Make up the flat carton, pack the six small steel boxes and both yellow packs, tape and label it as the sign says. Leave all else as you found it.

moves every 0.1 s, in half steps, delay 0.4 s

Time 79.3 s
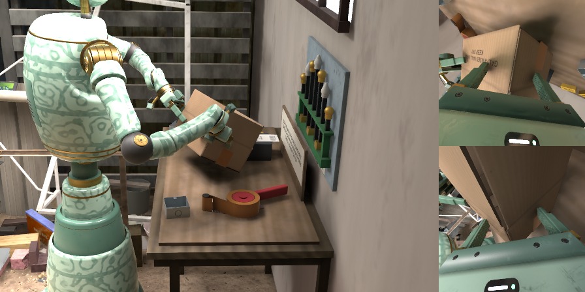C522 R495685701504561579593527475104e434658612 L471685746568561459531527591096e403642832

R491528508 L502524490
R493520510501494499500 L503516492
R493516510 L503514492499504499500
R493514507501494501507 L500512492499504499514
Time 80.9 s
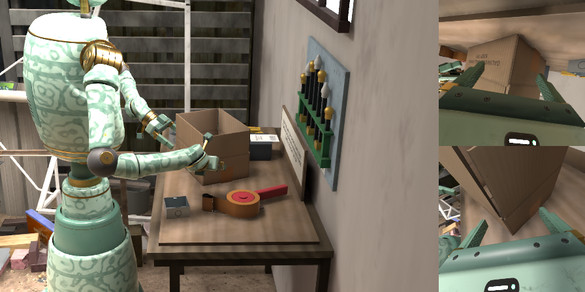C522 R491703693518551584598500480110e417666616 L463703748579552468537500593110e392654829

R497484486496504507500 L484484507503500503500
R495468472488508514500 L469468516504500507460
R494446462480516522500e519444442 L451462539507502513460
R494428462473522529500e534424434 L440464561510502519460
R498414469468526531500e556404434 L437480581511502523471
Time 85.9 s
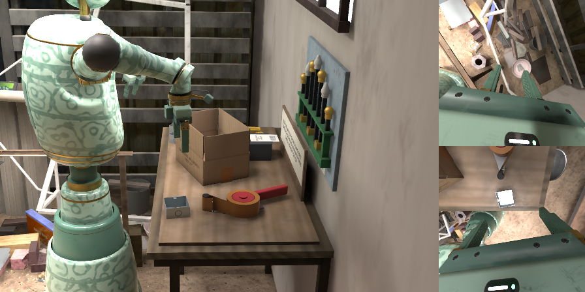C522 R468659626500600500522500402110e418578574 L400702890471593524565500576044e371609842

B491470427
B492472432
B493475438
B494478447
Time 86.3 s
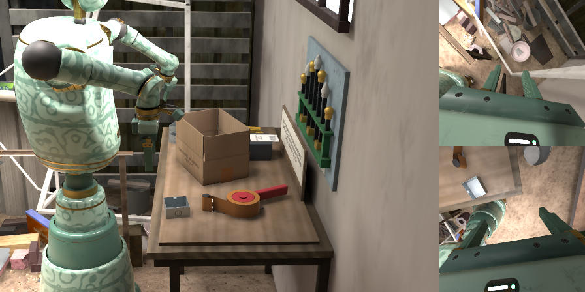C522 R449659597501600500502500400110e394578558 L435702870476592530578500562044e394609830

B495482457
B497487468
B498492480
hold
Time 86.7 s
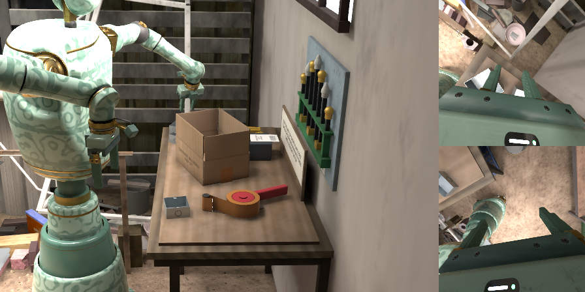C522 R422659570501600500480500402110e356578544 L470701839484592534590500543044e422609808

hold
hold
hold
hold
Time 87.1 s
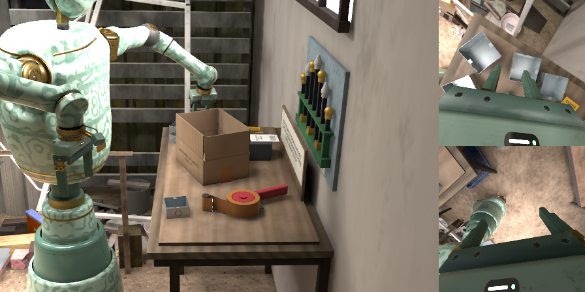C522 R410659561501600500472500404110e345578541 L480701825487592536594500535044e429609801

L500518500
L503542503
L504556501499500499500
L503556500
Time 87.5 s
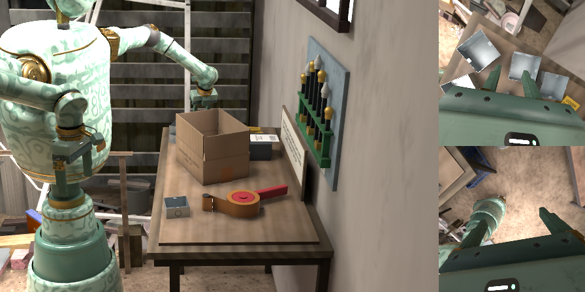C522 R410659562500600500472500404110e345578541 L480702826486592536594500535044e429609801

L501548499
L501536499
L500520500
hold
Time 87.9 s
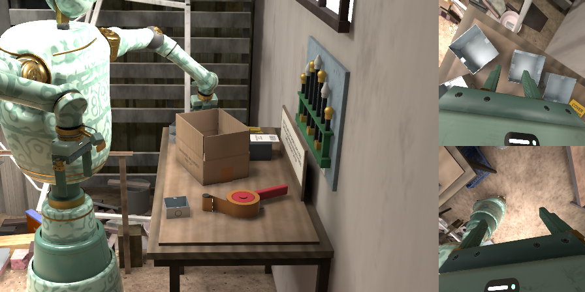C522 R410659562500600500472500404110e345578541 L481711826487593535594500535044e435613798

hold
L499498499500500500460
L499500499500500500460
L500500500500500500465
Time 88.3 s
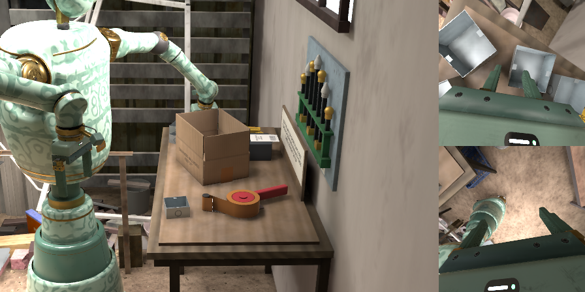C522 R410659562500600500472500404110e345578541 L481717826487593535594500535044e438616796

hold
hold
hold
hold
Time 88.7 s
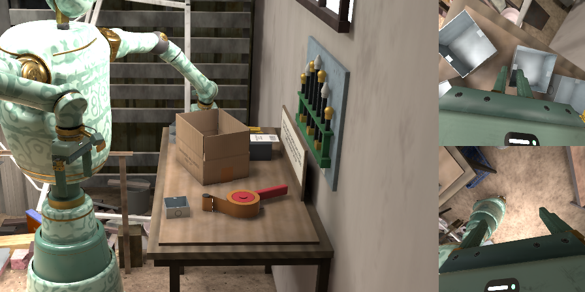C522 R410659562500600500472500404110e345578541 L481717826487593535594500535002e438616796

hold
L500496500
L499476499
L499454493
L499432476500498500500
L501416455
L502416436500498500500
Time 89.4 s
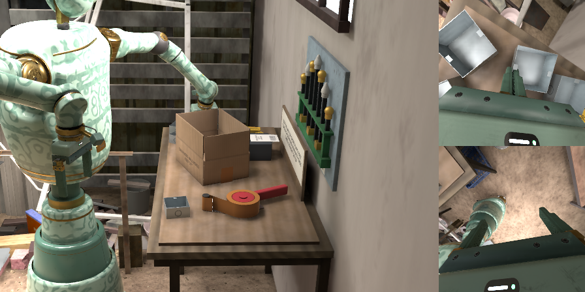C522 R410659562500600500472500404110e345578541 L481717826487593535594500535002e438616796

L503422422
L503424417500496503500
L503424417
L503426417499496501500
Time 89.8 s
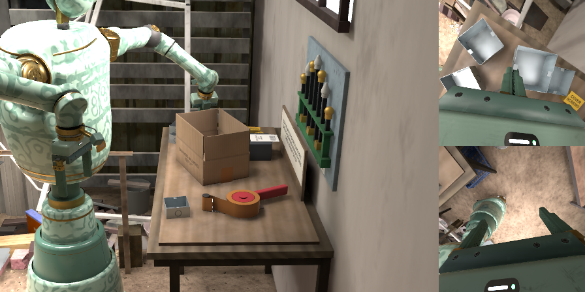C522 R410659562500600500472500404110e345578541 L481701819487593535593499536002e430610800

L503426417500496500500
L503428414
L504430412500498503500
L506438408500496503500
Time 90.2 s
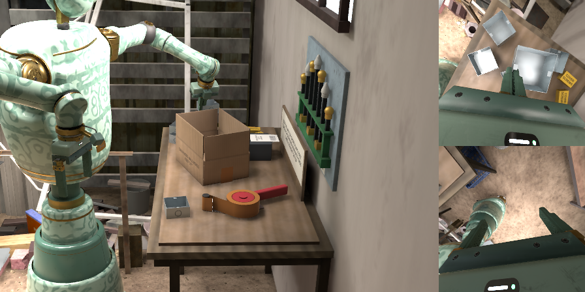C522 R410659562500600500472500404110e345578541 L482685801486593535593500538002e425607802

L509450403
L513466396499496501500e566490467
L516482390499496501500e576484457
L517492391e576486452
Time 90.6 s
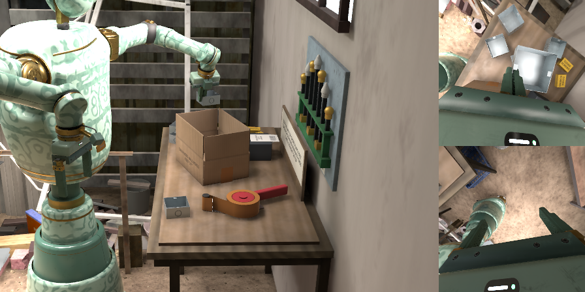C522 R410659562500600500472500404110e345578541 L483668780485593535591499540002e431606800

L517500403500498500500e569496447
L514502425e552496458
L506502449
L502500476500498500500
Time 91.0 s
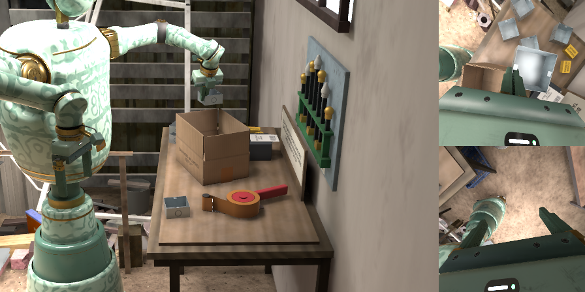C522 R410659561500600500472500404110e345578542 L486664757484593534591500542002e446603791

hold
L500500500
hold
hold
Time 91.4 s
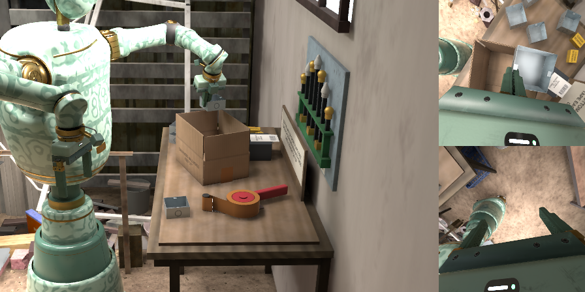C522 R410659561500600500472500404110e345578542 L488664746484593534590500543002e453603785

hold
L504522499
L506548497499500499500
L506578497
L501598499
L500610500500500500500
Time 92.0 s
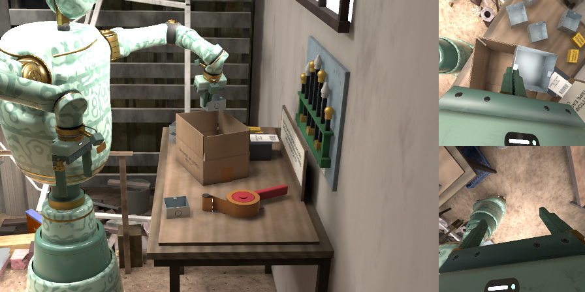C522 R410659562500600500472500404110e345578542 L488666745484593534590500544002e455603784

L500612500
L503610506499500499500
L503606511
L501588510
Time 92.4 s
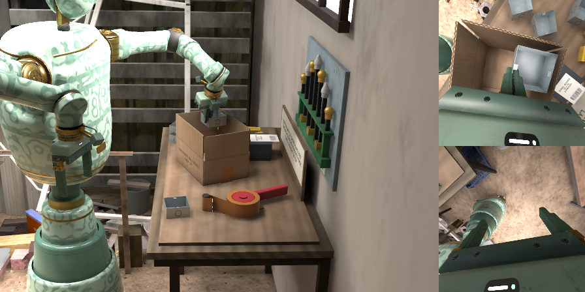C522 R410659562500600500472500404110e345578542 L489686745483593534590500544002e457612781

L501566504
L501546501
L503532503499500499518
L501516501
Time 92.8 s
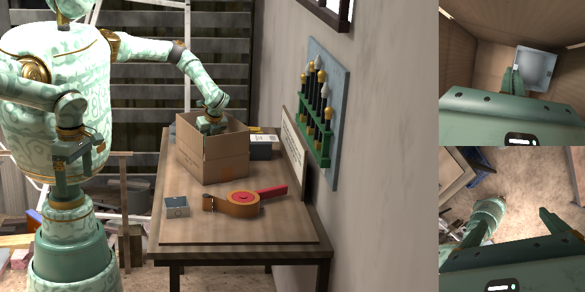C522 R410659562500600500472500404110e345578542 L489708747483593534590501544002e458623777

hold
hold
L500494500
L499474499
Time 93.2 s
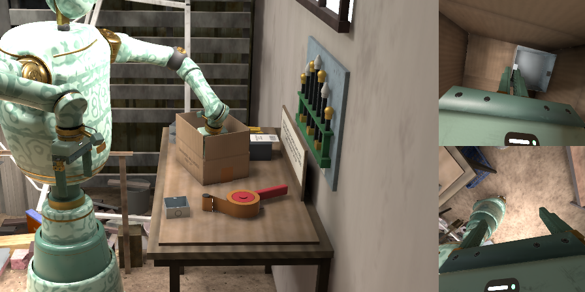C522 R410659561500600500472500404110e345578542 L490716747484593533590500544019e458626775

L497450497
L494422494
L493400490
L496388490501500501500
L499384496
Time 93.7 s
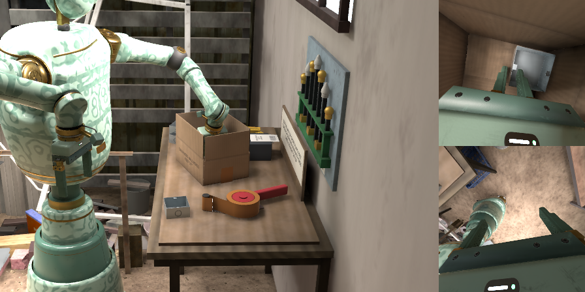C522 R410659562500600500472500404110e345578542 L490712747484593533590500544020e458624777

L500386500
L499394501
L499418501
L499444501
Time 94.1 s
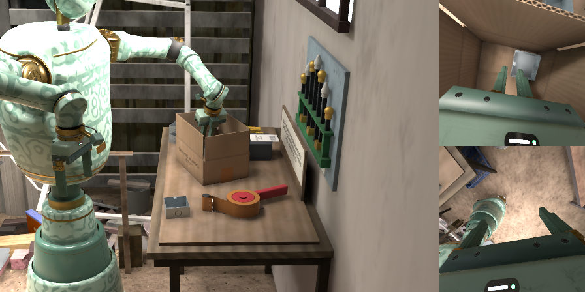C522 R410659561500600500472500404110e345578542 L489691745484593533590500544020e456614781

L500472500
hold
L500498500
hold
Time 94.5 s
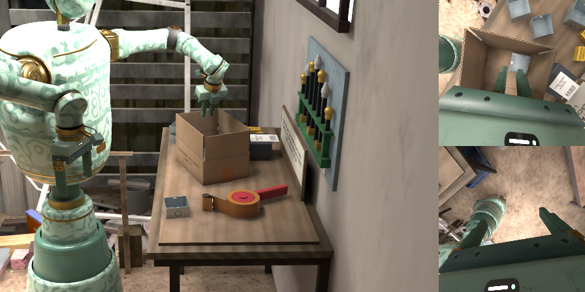C522 R410659562500600500472500404110e345578542 L489671745484593533590500544020e455606783

R500498500e501494499 Le501494499
R499488501e508462506 L499490501e499484499
R499472501e515426516 L499472501e496472499
R499458501e517408523 L497458500e496462499
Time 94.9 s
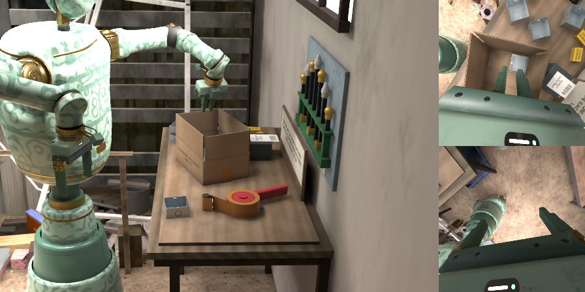C522 R410659562500600500472500404110e345578542 L489668745484593533590500544020e455606783

R499450501e514408526 L499450501e496456499
R500454500e511422520 L500454500e496458499
R501460499e511436514 L500460500e497462497
R500466500e513440513 L499466499e497464497
